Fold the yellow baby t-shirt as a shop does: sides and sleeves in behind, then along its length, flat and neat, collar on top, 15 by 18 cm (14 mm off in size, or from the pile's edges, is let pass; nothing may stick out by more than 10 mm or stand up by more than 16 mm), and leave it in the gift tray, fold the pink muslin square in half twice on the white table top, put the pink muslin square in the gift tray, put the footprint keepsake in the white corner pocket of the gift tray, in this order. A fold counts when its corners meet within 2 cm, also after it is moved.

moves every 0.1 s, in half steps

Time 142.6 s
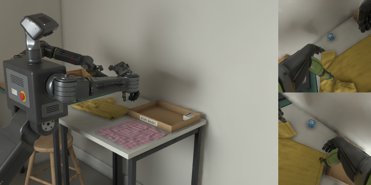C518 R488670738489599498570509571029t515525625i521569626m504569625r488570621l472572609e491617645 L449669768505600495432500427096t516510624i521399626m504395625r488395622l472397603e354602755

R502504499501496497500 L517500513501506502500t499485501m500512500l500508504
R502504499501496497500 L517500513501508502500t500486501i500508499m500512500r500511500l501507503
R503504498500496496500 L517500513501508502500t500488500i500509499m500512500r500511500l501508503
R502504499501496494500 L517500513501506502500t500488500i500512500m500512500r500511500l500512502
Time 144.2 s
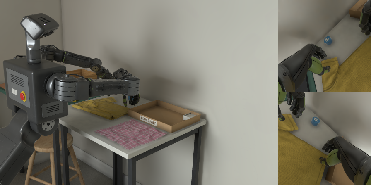C518 R489678739498600499562502579028t515525625i521569625m504568625r488569621l472571609e491621645 L461677778499600498419498441037t515479625i521427625m504427625r488426622l472424609e367607754

R501510497501498497500 L503514501501504502500
R501510497 L502512499
R498510497 L499514498
R498510497 L499512498
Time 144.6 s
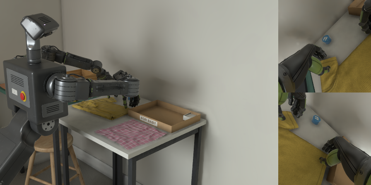C518 R489680739499600499561502579028t515525625i521569625m504568625r488569621l472571609e491622645 L461680778499600498418498442037t515479624i521427625m504427625r488426622l472424609e368608753

R499508498 L501510497
R500508500 L501510497
R499508498 L499510498
R501508497 L499508498
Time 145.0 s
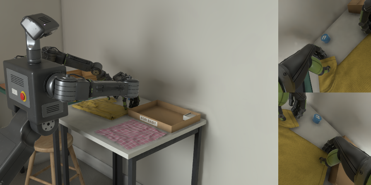C518 R489683739499600499561502579028t515525625i521569625m504568625r488569621l472571609e491624645 L461683778499600498419498442037t515479624i521427625m504427625r488426622l472424609e369610753

R501506497 L499508498
R501506497 L499506498
L499504498
hold
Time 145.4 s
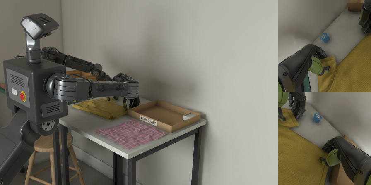C518 R489684739499600499561502579028t515525625i521569625m504568625r488569621l472571609e491624645 L461685778499600498419498442037t515479624i521427625m504427625r488426622l472424609e369611753

L501498497
hold
Rt500506500i500495500m500496500r500496500l500495500 Lt500495500i500505500m500505500r500506500l500505500
R497500495 L498498497501500502500
R496500493498500501500i500494500m500496500r500496500l500495500 L495500496t500495500i500505500m500505500r500506500l500505500
